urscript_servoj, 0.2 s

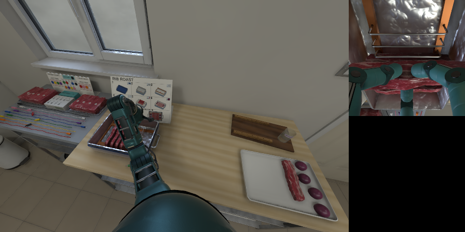R joints -29 41 96 -30 -111 -122, 545 228 137, 6 24 -97, -74 66 12, 21, tips 0 -16 150, 14 8 149, -21 12 152. Torso joints 604. Base. Head 0 47. Camera 110 1 699, 68 0 -73, 0 -100 0
servoj([-0.5019, 0.7133, 1.6717, -0.5175, -1.9383, -2.1220])
rq_move(219)
set_thumb([0.000, -0.016, 0.150])
set_index([0.014, 0.008, 0.149])
set_middle([-0.021, 0.012, 0.152])
set_torso([0.604])
set_base([0.000, 0.000, 0.0000])
set_head([-0.0006, 0.8213])

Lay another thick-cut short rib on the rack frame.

servoj([-0.5075, 0.7123, 1.6703, -0.5214, -1.9480, -2.1047])
rq_move(244)
set_thumb([0.000, -0.008, 0.146])
set_index([0.003, 0.002, 0.143])
set_middle([-0.002, 0.002, 0.143])
